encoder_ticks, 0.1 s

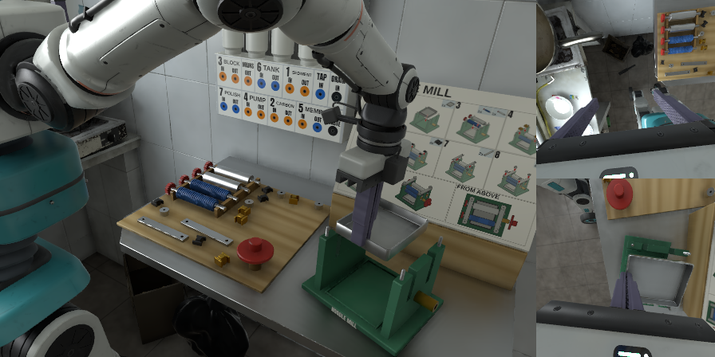R joints 12 119 -42 100 -62 61 -84, 290 -584 188, -1 1 -100, 95 -31 -1, 2. L joints 132 55 -95 116 -55 105 -115, 330 230 406, 0 0 -100, 0 -100 0, 128. Torso joints 402. Base. Camera -250 -695 578, 77 42 -47, 49 -87 2
2184,3405,1571,3186,1342,2743,1094,2,3554,2673,964,3371,1428,3243,741,128,402,0,0,2048

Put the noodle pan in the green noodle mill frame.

2137,3336,1549,3173,1278,2668,1122,0,3554,2673,964,3371,1428,3243,741,128,402,0,0,2048
